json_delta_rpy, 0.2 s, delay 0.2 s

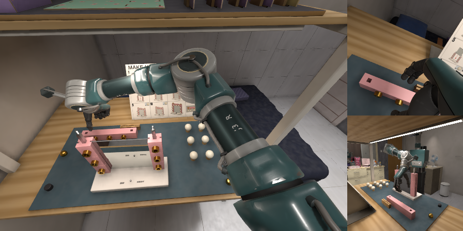R 611 174 158, -4 30 -95, 95 -28 -13, 59, tips 15 9 124, 24 84 125, 6 84 125, -10 40 66, -21 39 60. Base. Head -17 45. Camera 132 -24 593, 68 -21 -71, -29 -96 0

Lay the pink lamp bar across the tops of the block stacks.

{"arm": {"position": {"x": 3.8, "y": -2.3, "z": -16.7}, "rotation": {"roll": 2.3, "pitch": -0.5, "yaw": 0.4}}}
